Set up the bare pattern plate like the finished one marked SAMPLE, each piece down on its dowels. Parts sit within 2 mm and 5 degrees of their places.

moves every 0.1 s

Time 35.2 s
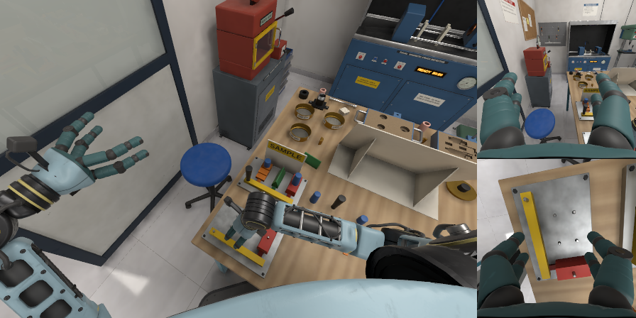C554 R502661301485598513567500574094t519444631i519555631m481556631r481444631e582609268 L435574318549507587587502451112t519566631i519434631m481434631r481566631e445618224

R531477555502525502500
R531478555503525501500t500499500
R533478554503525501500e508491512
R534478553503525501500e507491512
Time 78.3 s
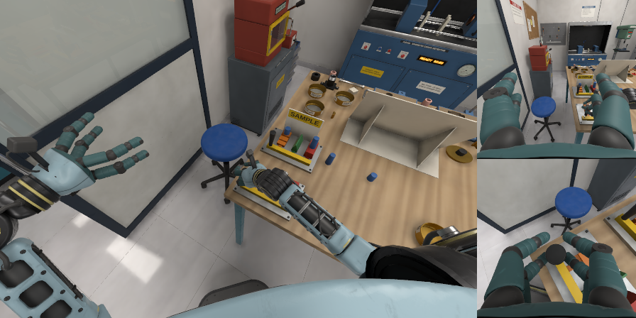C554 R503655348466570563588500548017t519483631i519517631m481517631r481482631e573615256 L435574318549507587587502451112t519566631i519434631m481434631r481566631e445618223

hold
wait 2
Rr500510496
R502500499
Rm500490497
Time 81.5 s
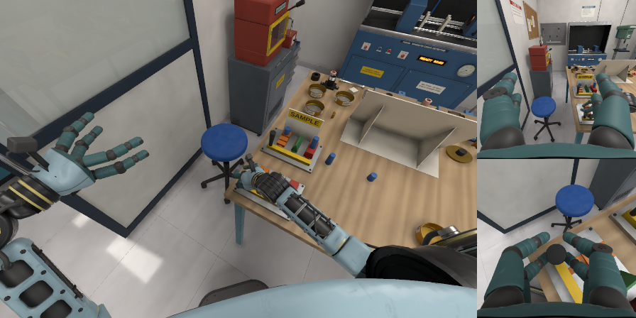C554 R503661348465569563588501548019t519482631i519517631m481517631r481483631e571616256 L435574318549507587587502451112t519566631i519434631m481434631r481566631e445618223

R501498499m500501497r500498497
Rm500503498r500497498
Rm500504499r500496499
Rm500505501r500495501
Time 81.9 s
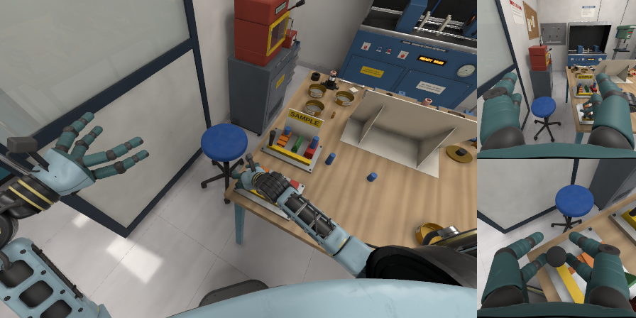C554 R503661348465569563588501548037t519473631i519526631m481520628r481480628e572615256 L435574318549507587587502451112t519566631i519434631m481434631r481566631e445618223

Rm500506502r500494502
hold
Rm500504502r500496502
Rr500498501
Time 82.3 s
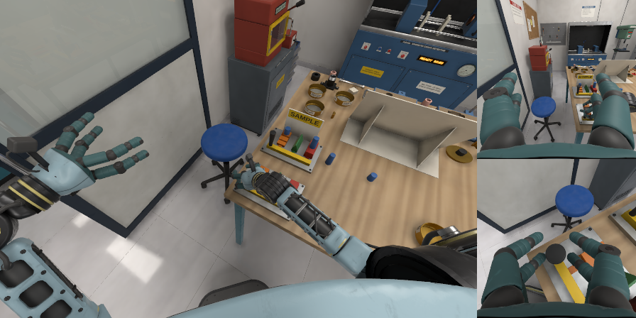C554 R503661348465569563588501548037t519473631i519527631m481526630r481474630e572615256 L435574318549507587587502451112t519566631i519434631m481434631r481566631e446618223

hold
hold
hold
hold
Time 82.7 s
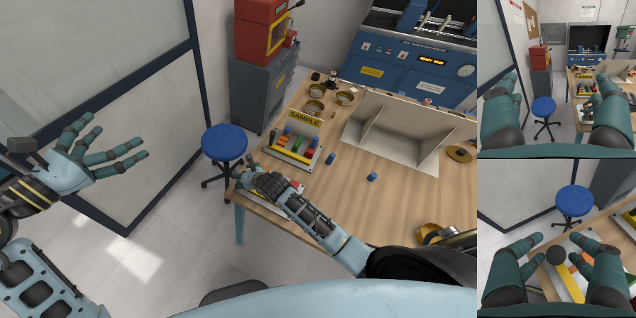C554 R503661348465569563588501548037t519473631i519527631m481527631r481473631e572615256 L435574318549507587587502451112t519566631i519434631m481434631r481566631e445618223

R500487499
R500473499e506498505
R503458500
R507450501500502500500t500497500i500503500m500503500r500497500
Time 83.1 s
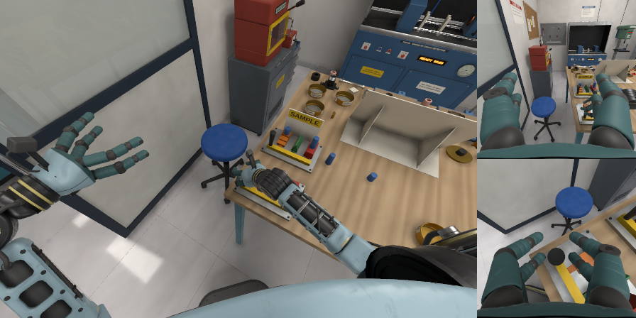C554 R503654348465569563588501548037t519473631i519527631m481527631r481473631e573615257 L435574318549507587587502451112t519566631i519434631m481434631r481566631e446618223

R520452506500506500500
R533460510500511500500i500503500
R548476515500515500500e514495498
R558490518500518500500e515495495
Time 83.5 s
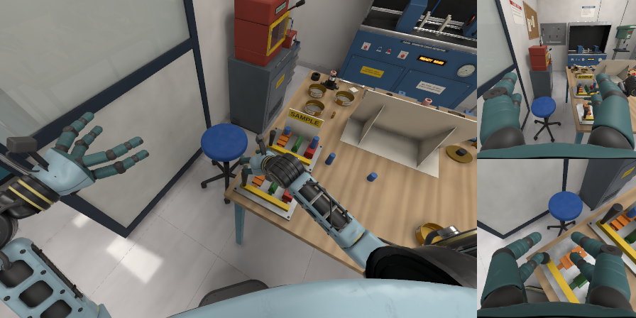C554 R512640352471570566592501539043t519470631i519529631m481530631r481471631e577614257 L435574318549507587587502451112t519566631i519434631m481434631r481566631e446618223

R563501520500520499500e514495493
R565504521500520499500
R566506521500521499500
R566507521501521500500
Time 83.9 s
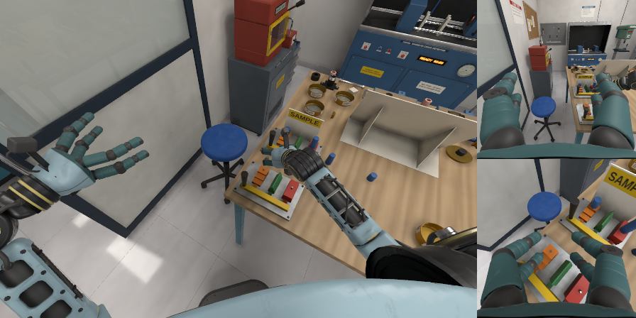C554 R533641358487570570598501518043t519470631i519530631m481530631r481471631e581612255 L435574318549507587587502451112t519566631i519434631m481434631r481566631e445618223

R566507521501521499500e504499499
R566507521500521499500e504499503
R566506521500521499500e502499507
R566506522500521499500e500499510
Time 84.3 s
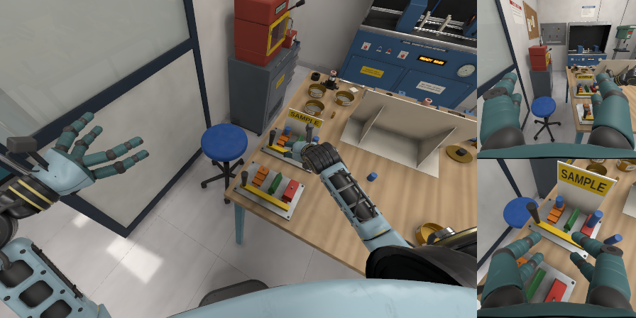C554 R555643366503570571600501495043t519470631i519530631m481530631r481471631e582612256 L435574318549507587587502451112t519566631i519434631m481434631r481566631e445618223

R566506521500521499500e499498512
R565506522501521499500e498498516
R566506521501521499500e498497519
R565507521500521500500e497497522
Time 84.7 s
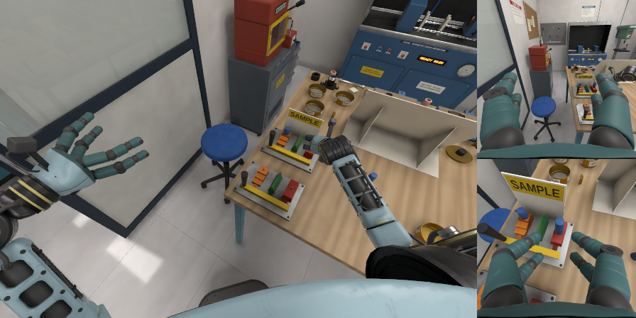C554 R577646373520570569596500472043t519470631i519530631m481530631r481471631e582611260 L435574318549507587587502451112t519566631i519434631m481434631r481566631e445618223

R564510521500521500500e496496525
R560514520500519500500e495495527
R547523515500515499500e493496524
R531532509500511499500e491498519
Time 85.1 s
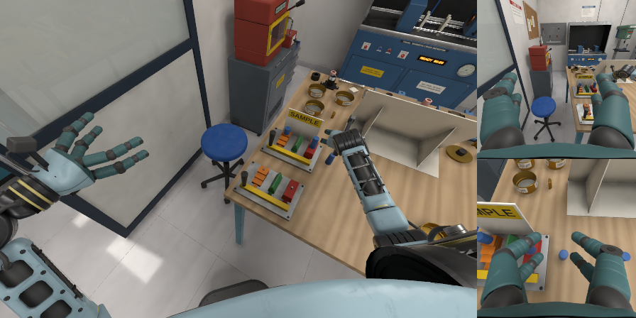C554 R597650379534570563588500452043t519470631i519530631m481530631r481471631e581609268 L435574318549507587587502451112t519566631i519434631m481434631r481566631e445618223

R516534504
R506531501
R501522499
R499512499
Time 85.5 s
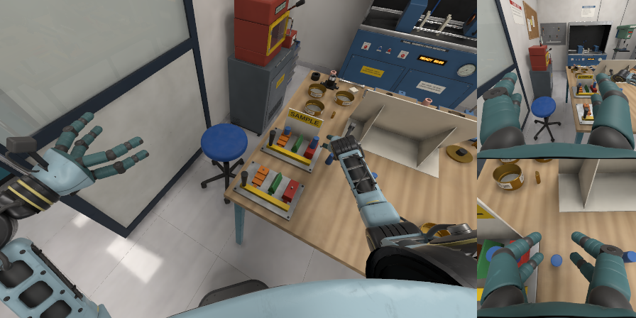C554 R602660381538570561585500447043t519470631i519530631m481530631r481471631e578609271 L435574317549507587587502451112t519566631i519434631m481434631r481566631e445618223

R499505499
hold
hold
hold
hold
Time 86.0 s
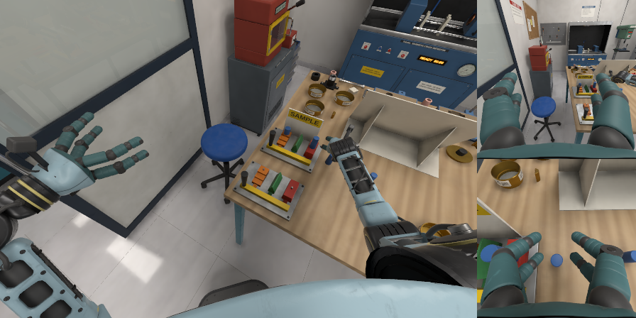C554 R602662381538570561585500448043t519470631i519530631m481530631r481471631e578609272 L435574318549507587587502451112t519566631i519434631m481434631r481566631e445618223

hold
hold
R499499498
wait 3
R499506498t500501500i500499500m500498500r500501500
R498514497m500499500
R498522497
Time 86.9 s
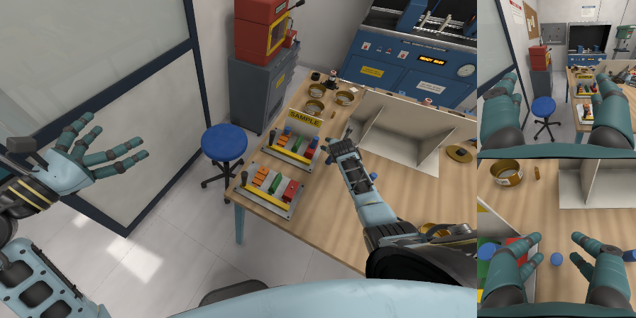C554 R601664380538570561585500448042t519471631i519529631m481529631r481471631e577610272 L435574318549507587587502451112t519566631i519434631m481434631r481566631e445618223

R498524498
R499522498t500504499i500494499m500494499r500505499
R499517499t500503500i500497500m500497500r500503500
R499510498t500503499i500495499m500495499r500505499
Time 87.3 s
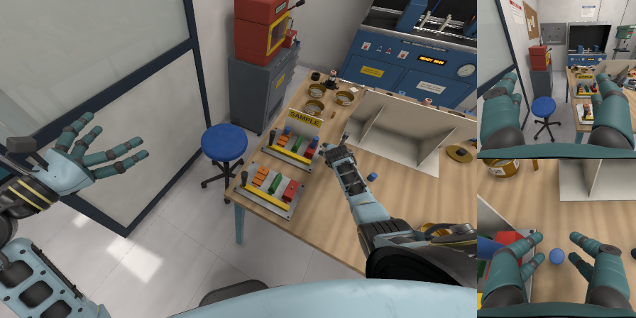C554 R601671380538570561585500448036t519474631i519526631m481526631r481474630e575610273 L435574318549507587587502451112t519566631i519434631m481434631r481566631e445618223

Rt500499500i500501500m500500501r500499500
Rt500500501i500501500m500501500r500499500
R500500499t500499501i500501501m500501501r500499501
Rt500503500i500495500m500495499r500505500
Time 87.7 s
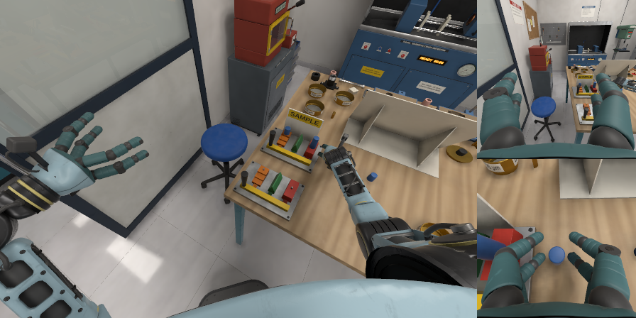C554 R601673380538570561585500448036t519473631i519526631m481526631r481474631e574610274 L435574317549507587587502451112t519566631i519434631m481434631r481566631e445618223

Ri500498501m500498500r500502501
R500500499t500504499i500496499m500495499r500504499
Rt500504500i500496500m500496500r500503500
Rt500504500i500495500r500504500
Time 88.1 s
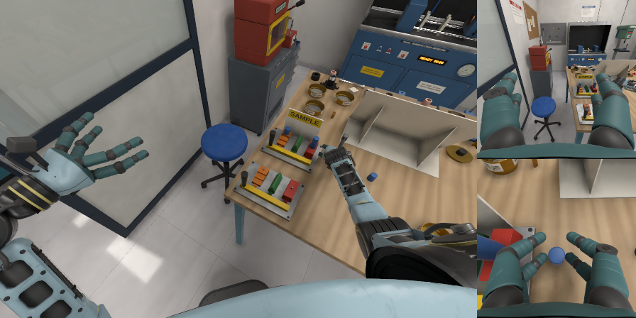C554 R601673380538570561585500448027t519478631i519522631m481521631r481478630e574610274 L435574317549507587587502451112t519566631i519434631m481434631r481566631e445618223

Rt500504501m500496501
Rt500501500i500500501m500500501r500501500
R499499499t500502499i500496499m500495499r500504499
Rt500504498i500493497m500492497r500507498
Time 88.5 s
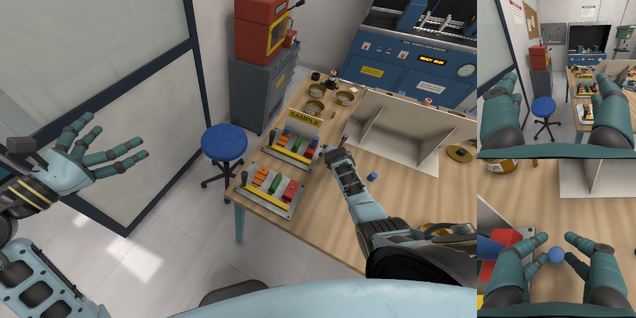C554 R601673380538570561585500448021t519481630i519518631m481519631r481480631e574610274 L435574318549507587587502451112t519566631i519434631m481434631r481566631e445618223

Ri500493497r500507498
R499496499t500504499i500494498m500492497r500508498
R500493499t500502500
R500487499
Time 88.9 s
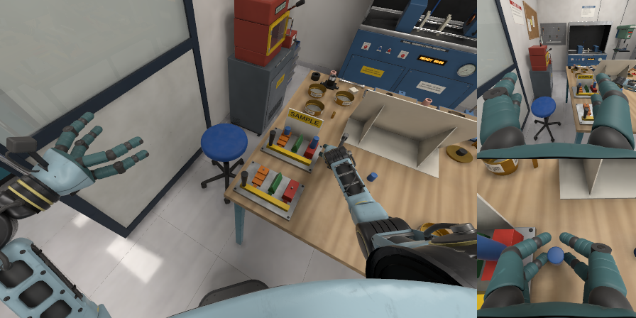C554 R601672380538570561585500447010t519485629i519512628m481518630r481480631e574610274 L435574317549507587587502451112t519566631i519434631m481434631r481566631e445618223

R500483499
R500486498
R499491499t500497502i500507503m500500501r500502501
R499496499
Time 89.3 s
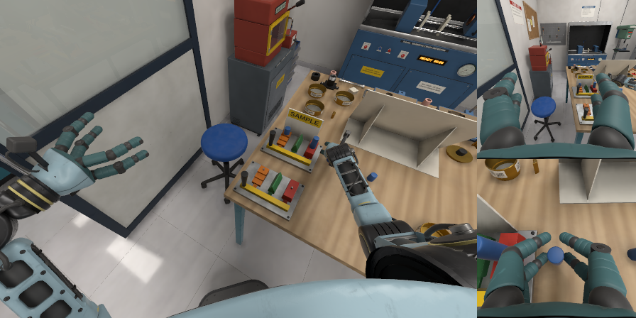C554 R601668380538570561585500448013t519484630i519514630m481519631r481480631e575610273 L435574318549507587587502451112t519566631i519434631m481434631r481566631e445618223

Rr500503500
Ri500503501m500498500
Rr500504499
Rm500497499
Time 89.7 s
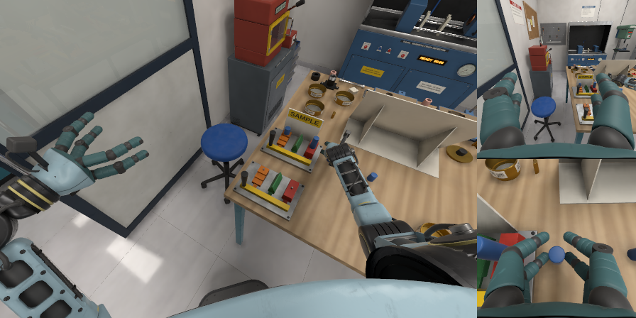C554 R601668380538570561585500448019t519482631i519518631m481520632r481481632e575610272 L435574317549507587587502451112t519566631i519434631m481434631r481566631e445618223

R499492498r500504499
R498482497500499500500m500496499e509499494
R491474492500495500500r500504499
R480473483500488500500m500495499
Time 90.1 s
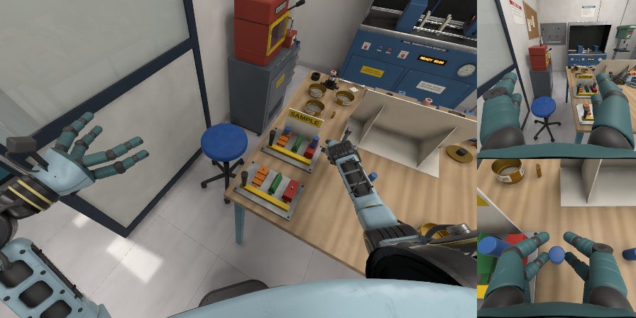C554 R600663379536570562587500450019t519482631i519518631m481520632r481481632e578610270 L435574317549507587587502451112t519566631i519434631m481434631r481566631e445618223

R471476475500482500500
R464482470500479500500r500505499
R461486468500477500500e525494462
R460488468501476501500m500494498r500505498e527490465
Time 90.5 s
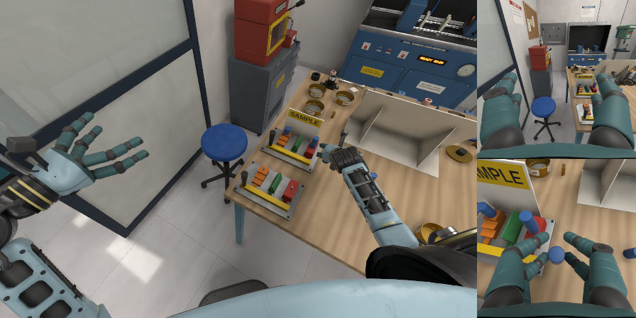C554 R588657370521570569596500471019t519482631i519518631m481520632r481481632e584610258 L435574318549507587587502451112t519566631i519434631m481434631r481566631e445618223

R460489468500476501500e528486468
R460489468500476501500r500505498e527484472
R460489468500476500500m500494498r500506498e527482476
R460489468500476500500
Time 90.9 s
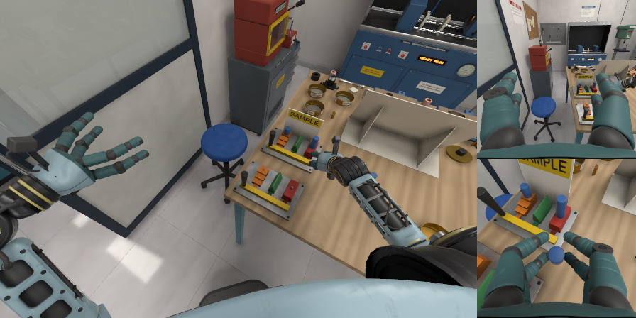C554 R575653360502569572600500497019t519482631i519518631m481519631r481481631e593606248 L435574318549507587587502451112t519566631i519434631m481434631r481566631e445618223

R460489468500476500500m500494498
R460489468500476501500
R460489468500476501500m500493498r500507498
R460489468500476501500e527472496
